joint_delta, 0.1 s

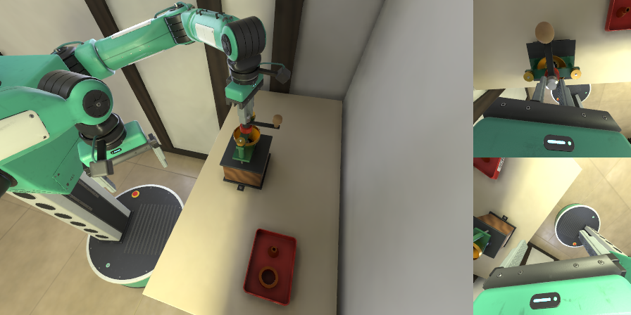R joints 144 35 -121 123 -51 74 125, 421 -134 1080, 0 0 -100, -82 -57 0, 110. L joints 101 21 -84 77 98 -102 -150, 657 78 1060, -1 0 -100, -46 -89 0, 25. Torso joints 554. Base. Camera 688 -379 1474, -9 60 -80, 100 7 -6

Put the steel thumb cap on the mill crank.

R500500500501500499501500 L502502494503504507561510 B500500500
